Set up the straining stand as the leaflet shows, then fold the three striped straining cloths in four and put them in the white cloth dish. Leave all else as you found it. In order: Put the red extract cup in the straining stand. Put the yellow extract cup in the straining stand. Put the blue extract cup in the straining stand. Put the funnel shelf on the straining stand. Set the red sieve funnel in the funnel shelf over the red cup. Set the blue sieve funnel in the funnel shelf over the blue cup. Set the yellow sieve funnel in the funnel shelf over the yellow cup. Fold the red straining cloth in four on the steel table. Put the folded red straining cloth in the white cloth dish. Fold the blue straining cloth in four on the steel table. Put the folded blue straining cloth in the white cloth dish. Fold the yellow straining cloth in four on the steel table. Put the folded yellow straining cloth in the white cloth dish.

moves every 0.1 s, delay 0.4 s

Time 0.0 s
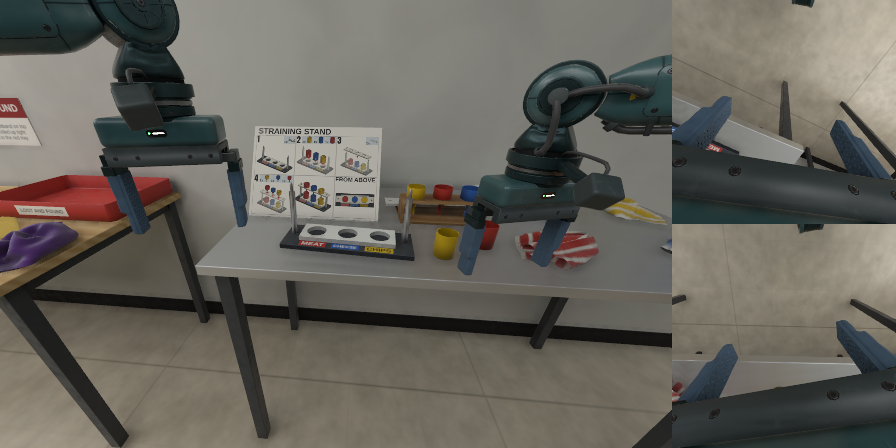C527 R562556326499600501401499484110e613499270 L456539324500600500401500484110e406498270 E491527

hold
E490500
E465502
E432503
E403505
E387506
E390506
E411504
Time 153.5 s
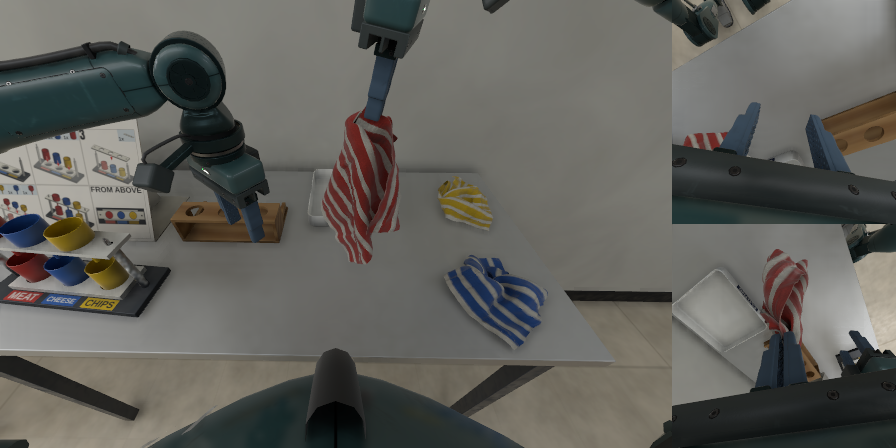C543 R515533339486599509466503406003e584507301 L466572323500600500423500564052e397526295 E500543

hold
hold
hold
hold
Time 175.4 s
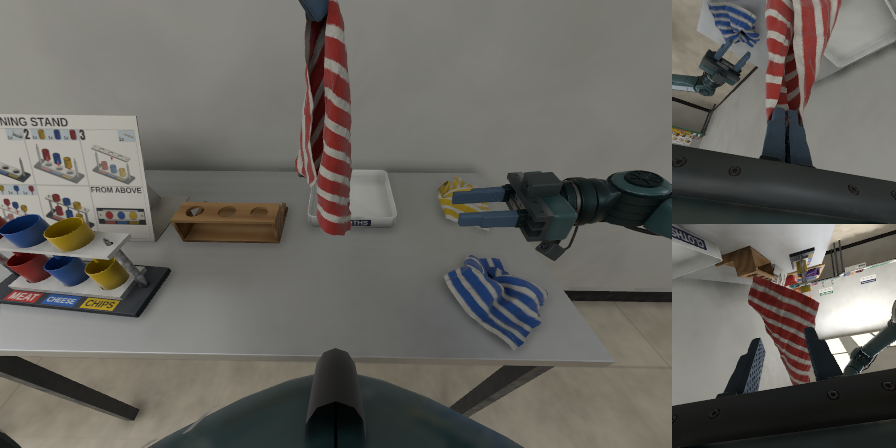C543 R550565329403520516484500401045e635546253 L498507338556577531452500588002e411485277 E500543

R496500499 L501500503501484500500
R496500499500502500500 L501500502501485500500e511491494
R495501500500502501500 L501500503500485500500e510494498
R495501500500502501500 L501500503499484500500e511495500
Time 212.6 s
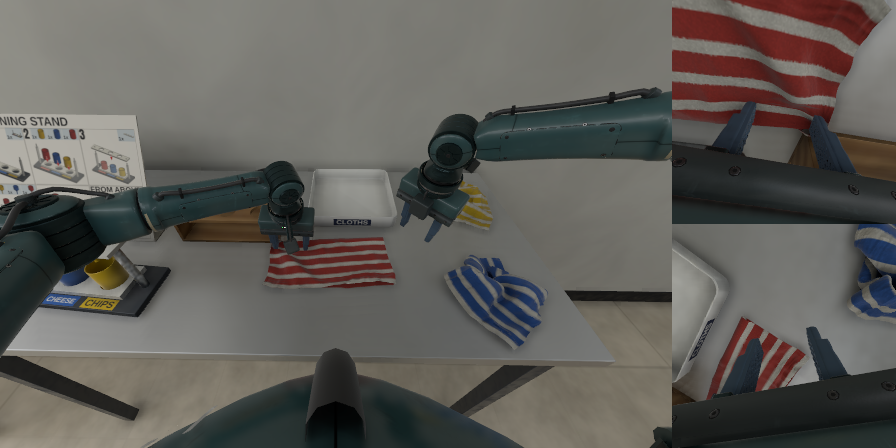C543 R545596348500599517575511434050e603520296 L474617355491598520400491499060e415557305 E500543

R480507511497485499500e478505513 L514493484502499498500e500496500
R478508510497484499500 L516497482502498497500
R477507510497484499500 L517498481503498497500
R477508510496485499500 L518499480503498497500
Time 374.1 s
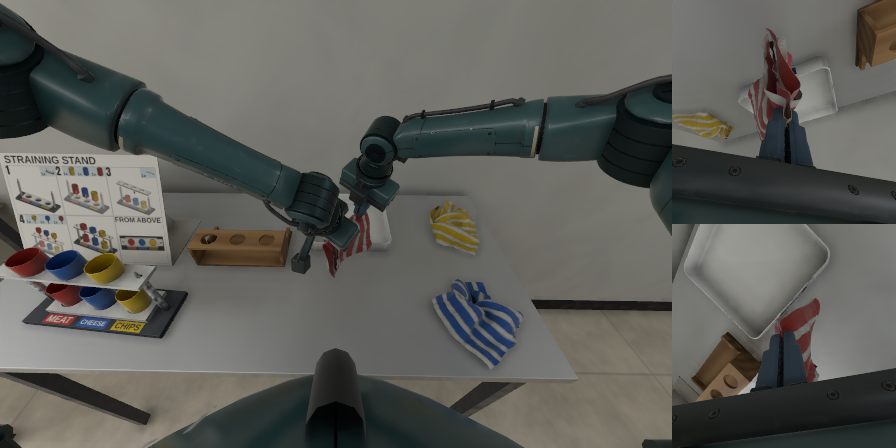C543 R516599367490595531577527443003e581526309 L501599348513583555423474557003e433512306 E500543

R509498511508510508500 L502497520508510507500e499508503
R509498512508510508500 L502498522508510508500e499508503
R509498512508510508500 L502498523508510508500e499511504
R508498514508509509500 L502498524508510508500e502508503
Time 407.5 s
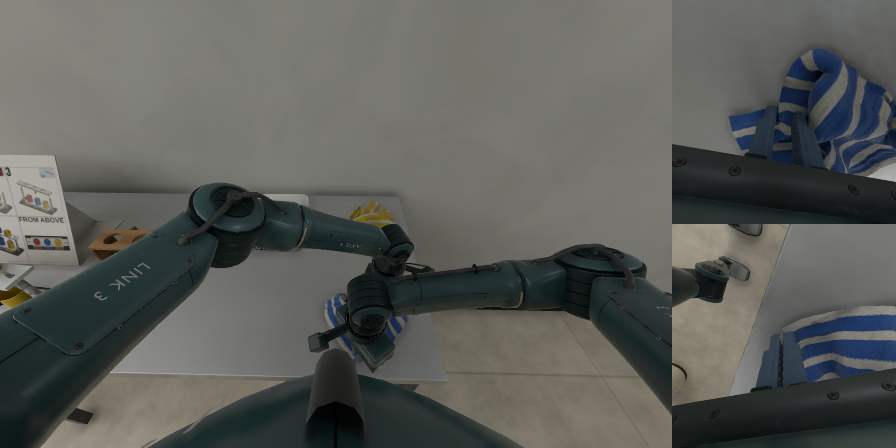C543 R514641301500600500442500581002e589574300 L529646332500600500460500408018e467555308 E500543

hold
L500500500500500500497
hold
hold
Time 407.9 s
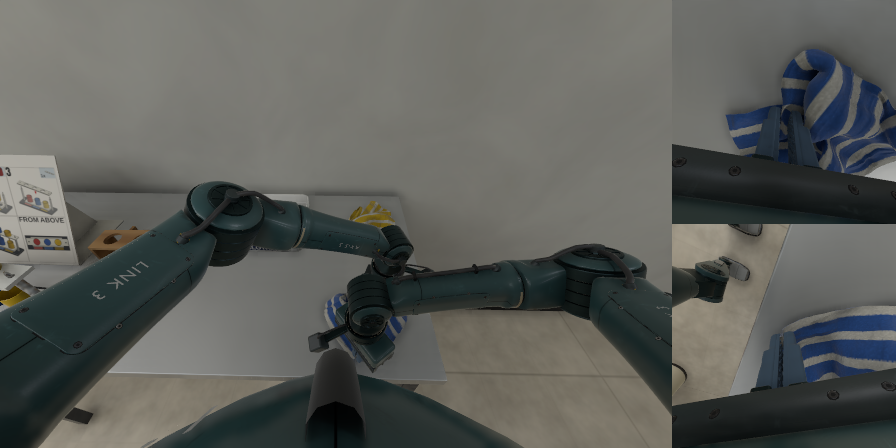C543 R514641301500600500442500581002e589574300 L529646332500600500460500408010e467555308 E500543

hold
L500498501
L500496501500500500506
L501493501
L501491502
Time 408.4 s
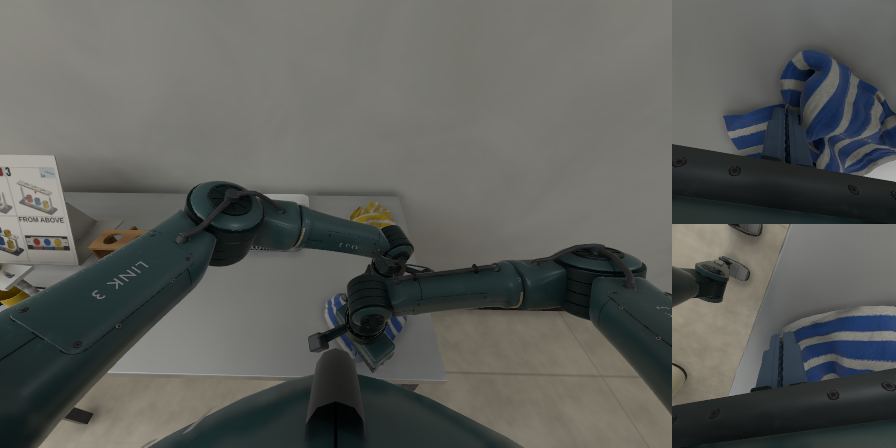C543 R514641301500600500442500581002e589574300 L529646331500600500460500408002e467555308 E500543

L501490502
L501490502
L501492502
L500493501
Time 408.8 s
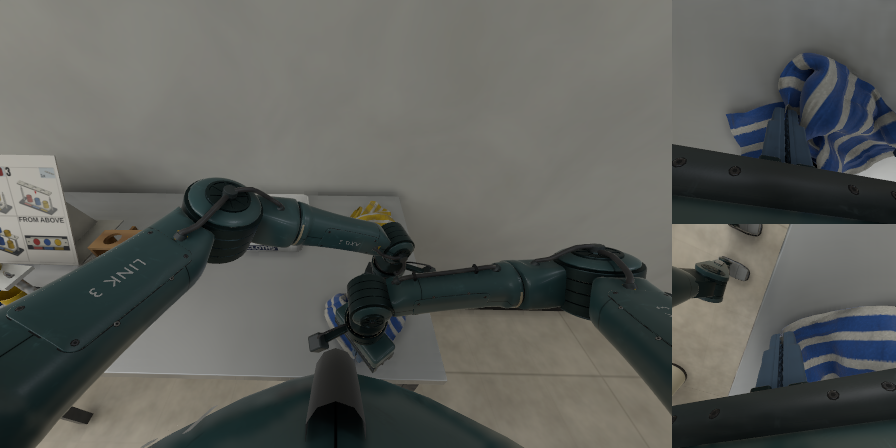C543 R514641301500600500442500581002e589574300 L529644332500600500460500409002e467554309 E500543

L500494501
L501496501
hold
hold
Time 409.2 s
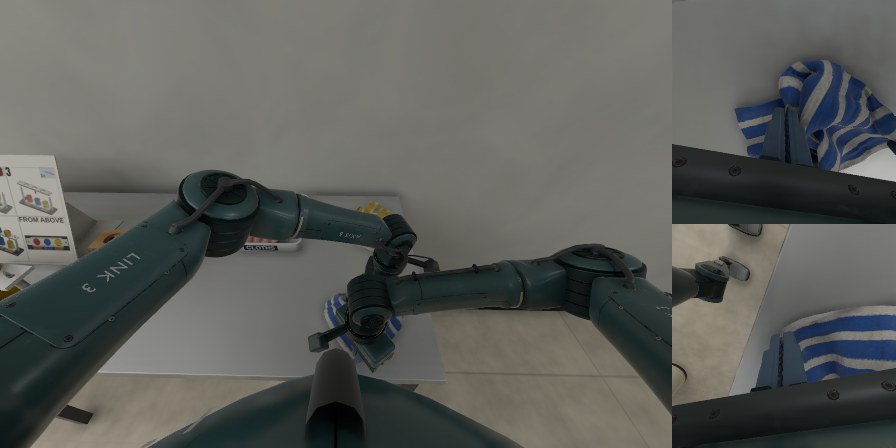C543 R514641301500600500442500581002e589574300 L529640333500600500460500408002e466551309 E500543

L500500500
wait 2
R501498500500499500500 L499497503
R503495499500498500500 L498494507
R504491498500496500500 L496490511
R505488497500495500500 L495488514
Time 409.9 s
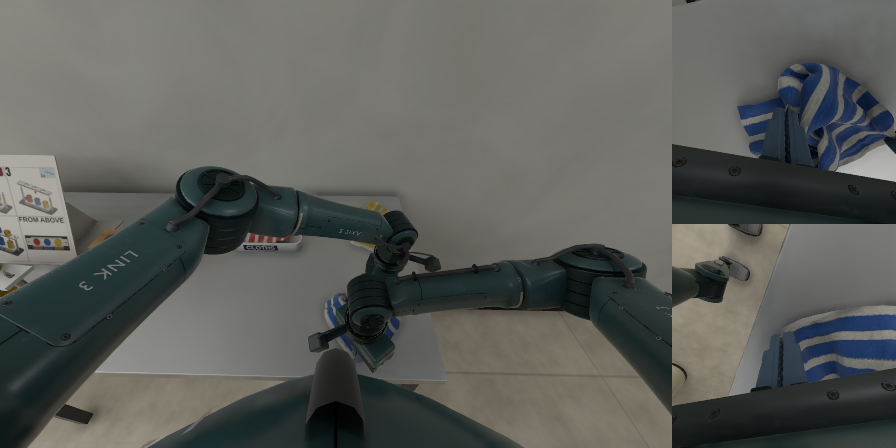C543 R514641301500600500442500581002e589574300 L529638333500600500460500408002e466550309 E500543

R506485496500493500500 L494484518
R507483495499491500500 L493481521
R509481496500489500500 L490478521
R510480497500487500500 L488479517500498500500
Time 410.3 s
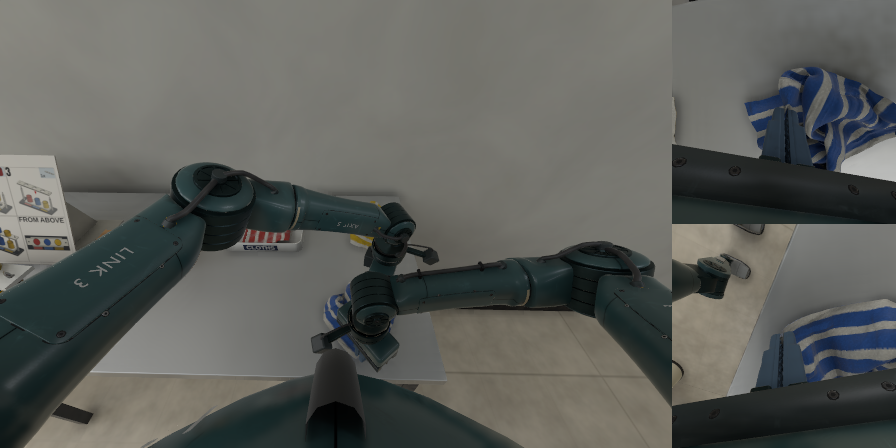C543 R516638300500600500438500579002e590572300 L528635337500600500460500409002e465549310 E500543

R509481500500485499500e508482503 L486480510500497500500
R509482502500483499500 L484482504500497500500
R509482502499482500500 L484484502500496500500
R510482503499482500500 L484484501500496500500
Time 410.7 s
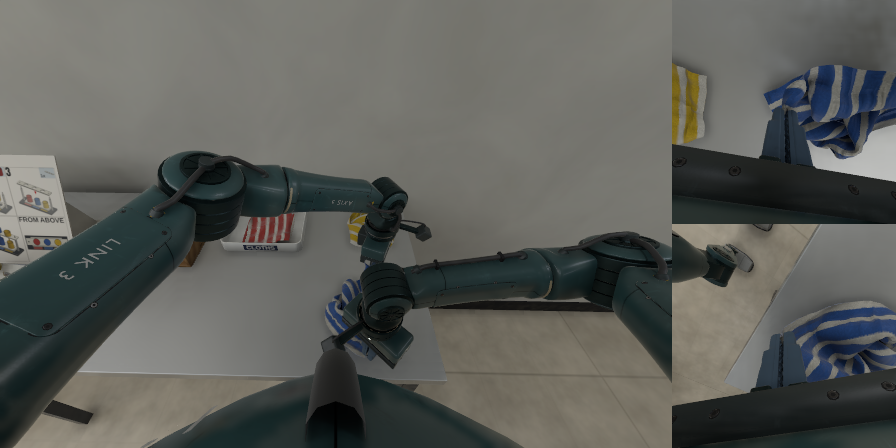C543 R519630298499600500427499569002e594568300 L524626345500600500460500408002e463546310 E500543

R510483503500482500500 L484483501500497500500
R509483503500482500500 L484483502500496500500
R509482503500482500500 L484483502499496500500
R509482503500483500500 L484483502499496501500
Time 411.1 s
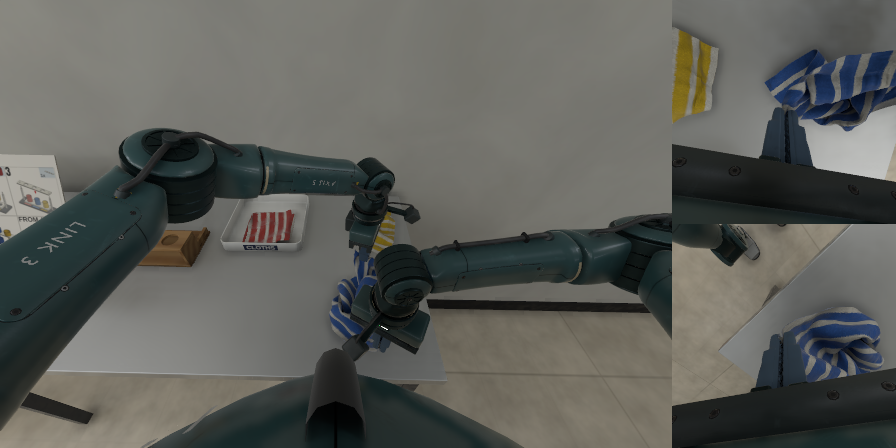C543 R523621299500600500412500547002e598560300 L517618347500600500465500406002e456540312 E500543

R510482503500483500500 L484483502500496501500e487486499
R509483503500482500500 L484484501500496500500e485485498
R507483504500482500500 L484484500500496500500
R506484506500483500500 L484484499500497500500
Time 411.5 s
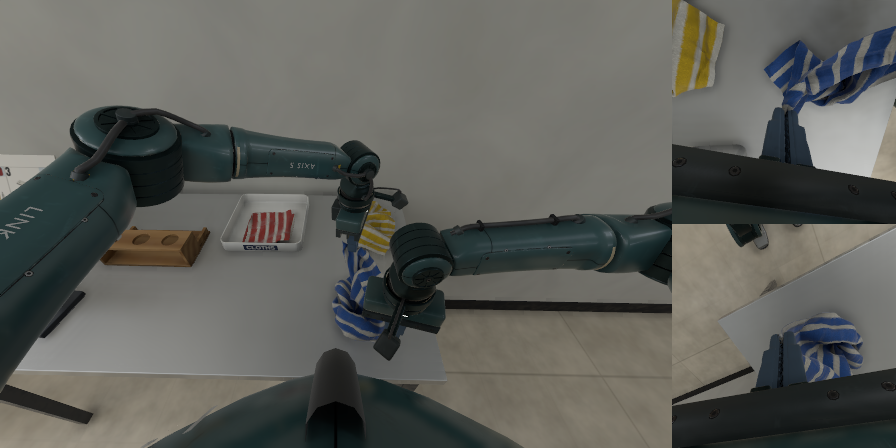C543 R527613300500600500402500521002e602554299 L510611348500600500471500404002e449535312 E500543

R504484507500482500500e502487499 L484484497500497500500
R502484508500482500500e502487500 L485486495500496500500
R502484509500482500500 L484485494500496500500
R502485509500482499500 L484486494499496500500
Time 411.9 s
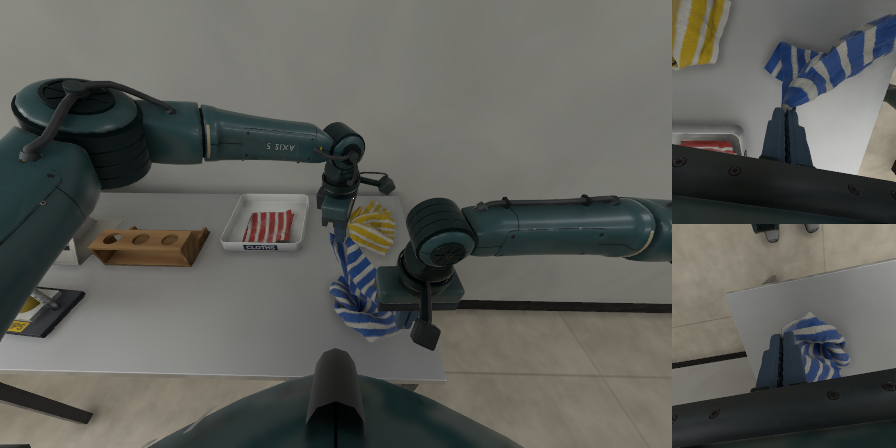C543 R531605302500600500400499494002e606549297 L503603348500600500477500403002e442528312 E500543

R502485508501482499500 L484485495499496500500
R501484508501482500500 L484485495500496500500
R502485508500483500500 L485485494500497500500
R502485508500483500500 L485486494500497501500
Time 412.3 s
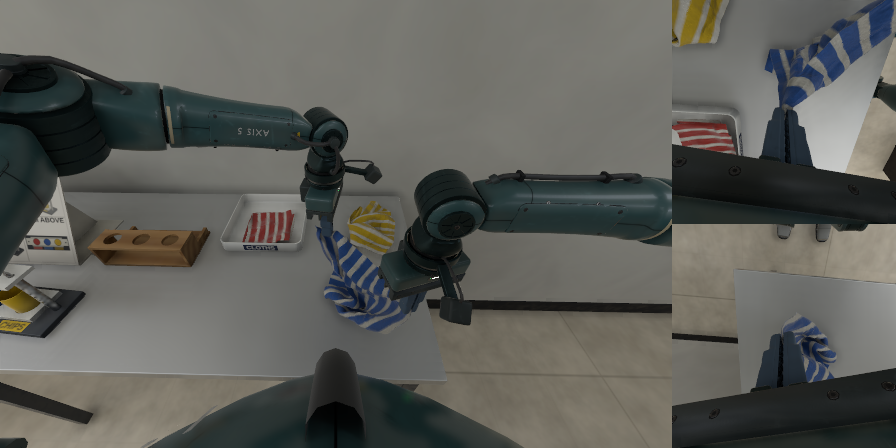C543 R532599305500600500406499467002e607544297 L496596346500600500482501402002e434523310 E500543

R502484509500482500500 L484485495500496501500
R502484509500482500500 L484485495500496500500
R501486509500482500500 L486486493500497500500
R501486510500482500500 L488487490500497500500
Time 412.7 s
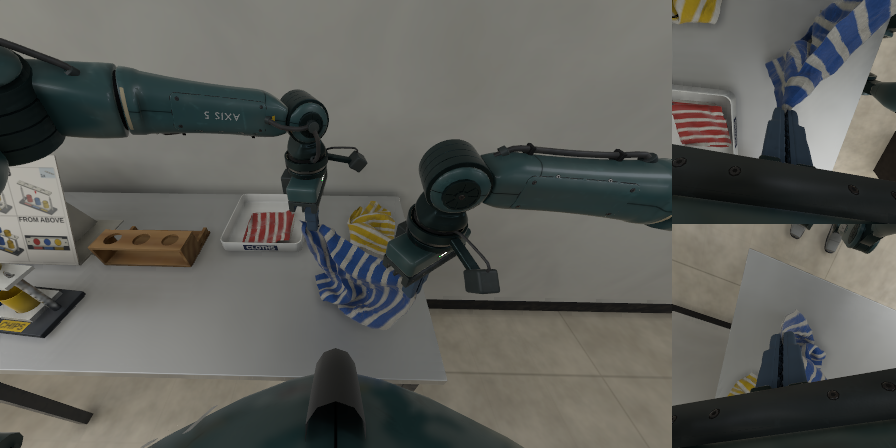C543 R533592309500600500418500443002e607541297 L489590344500600500487500401002e426519307 E500543

R501487510500483500500 L490488488499497500500
R500488511500482500500 L492489487499498500500
R499488511500482500500e497492502 L492489486500498500500
R499488511501482500500 L492489485
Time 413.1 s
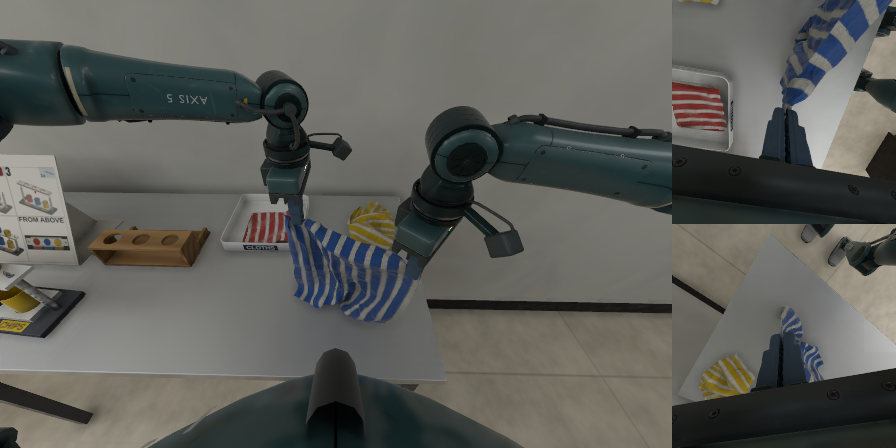C543 R534585313500600500437500423002e607538297 L483583341500600501493501400002e420515304 E500543

R500489510501483500500 L493490486500498500500
R500490510500485500500 L494491488
R500490509500486500500 L495491489
R500491508500487500500 L495492490500499500500e494492492
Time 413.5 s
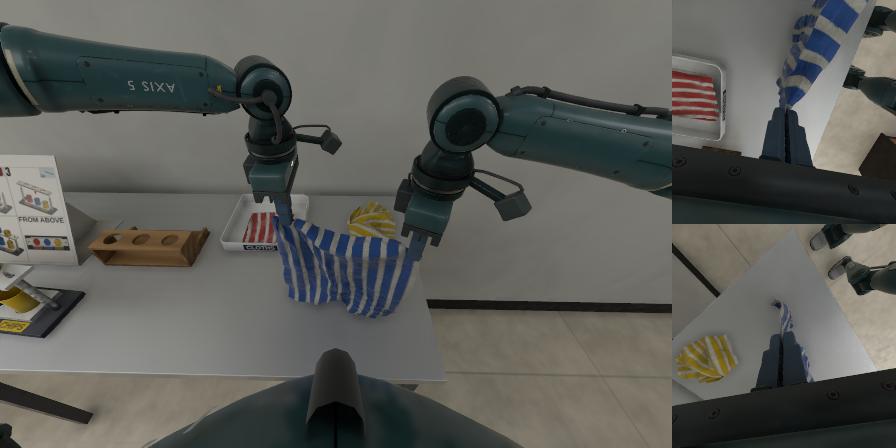C543 R534579318500600500460500408002e606535298 L479578335500600500496500400002e414512300 E500543

R500493507500489500500 L495494491500498500500
R500494506500491500500 L496494492
R500495505500493499500 L496495494499499500500
R500496504501494500500 L497496495
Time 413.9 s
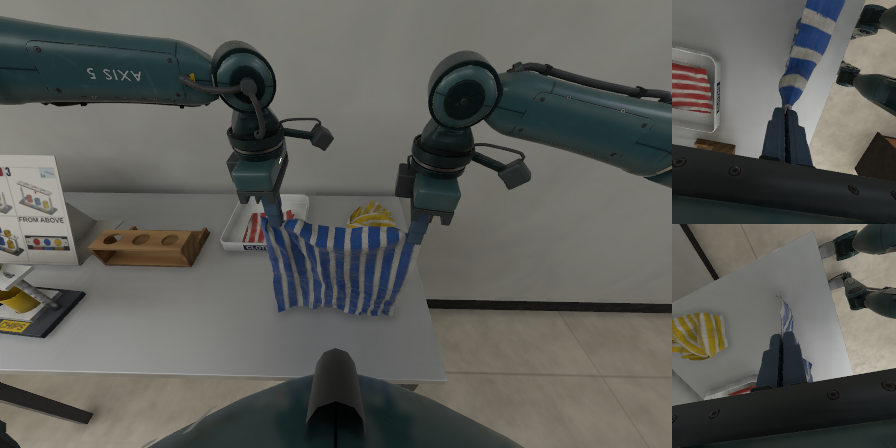C543 R534575322500600500483500402002e604534298 L476574329500600500498500400002e410510297 E500543

R499497503501495500500 L498497496
R500497502500496500500 L499498497
L499499499
hold
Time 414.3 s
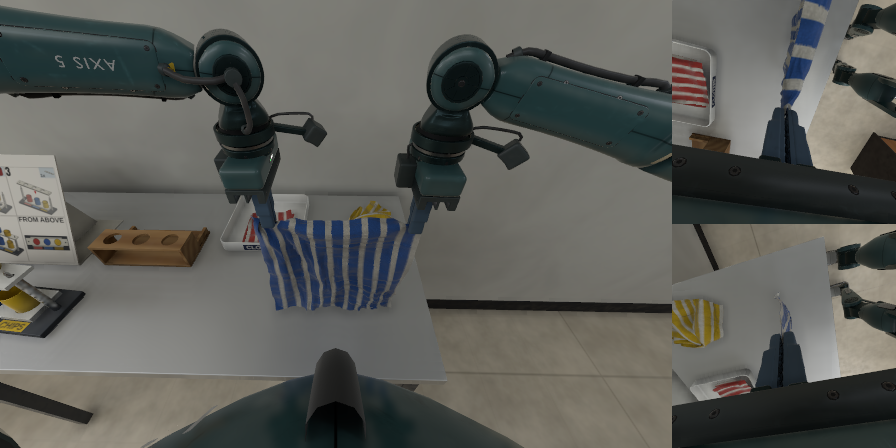C543 R534572324500600500496500400002e603533299 L474572326500600500500500400002e407507294 E500543

hold
hold
hold
hold
